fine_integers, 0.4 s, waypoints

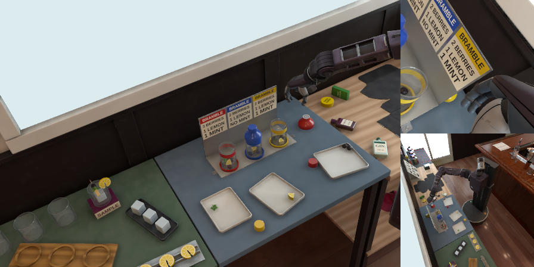R 608 -263 140, 2 -6 -100, 99 13 1, 38, tips 13 14 104, 20 64 105, 5 64 105, -8 34 55, -18 33 50. Base. Camera -58 633 966, 63 -44 -64, -66 -74 -14
60801,-26285,13952,20276,23211,-534,3788,1250,1390,10426,1986,6440,10524,524,6437,10474,-823,3410,5536,-1766,3315,4980,0,0,0

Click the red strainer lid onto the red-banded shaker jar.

60010,-31098,8193,22825,21595,-47,3739,1264,1370,10427,1988,6477,10521,528,6462,10478,-832,3343,5546,-1745,3316,4995,12,16,1
